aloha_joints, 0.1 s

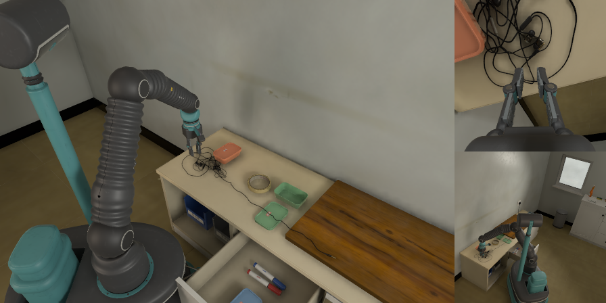R joints -68 28 103 0 49 -50, 267 508 445, 0 0 -100, -88 -47 0, 22. Torso joints 89. Camera 399 -596 1282, 0 79 -61, 100 -4 -4
[-1.182, 0.488, 1.792, 0.006, 0.861, -0.881, 0.23, 0.089]

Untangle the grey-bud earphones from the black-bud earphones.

[-1.179, 0.483, 1.802, 0.006, 0.857, -1.142, 0.23, 0.089]
